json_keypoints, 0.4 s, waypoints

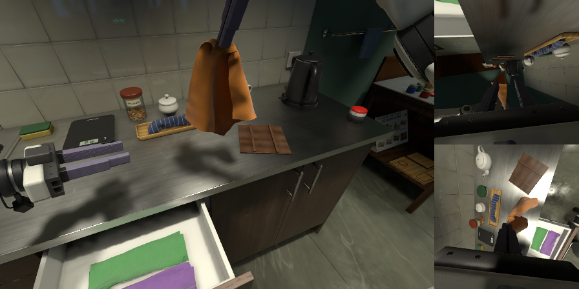R 582 -224 1281, 42 13 -90, -91 0 -42, 3. L 569 48 1060, 25 -95 -18, 97 26 -1, 44. Base. Head -22 38. Camera 150 -32 1363, 73 -30 -62, -37 -93 0
{"right": {"points": [532.3, -240.0, 1389.4, 592.6, -224.0, 1286.2, 572.1, -224.1, 1276.7]}, "left": {"points": [538.3, 161.8, 1081.6, 599.8, 56.1, 1059.3, 537.7, 39.5, 1059.8]}, "base": [0.0, 0.0, 0.000], "head": [-0.384, 0.663]}

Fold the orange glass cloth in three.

{"right": {"points": [533.5, -239.8, 1389.0, 594.3, -223.8, 1286.1, 572.8, -223.8, 1276.1]}, "left": {"points": [538.9, 161.1, 1082.8, 599.9, 55.5, 1059.4, 537.7, 39.1, 1059.6]}, "base": [0.5, 0.0, 0.000], "head": [-0.382, 0.665]}
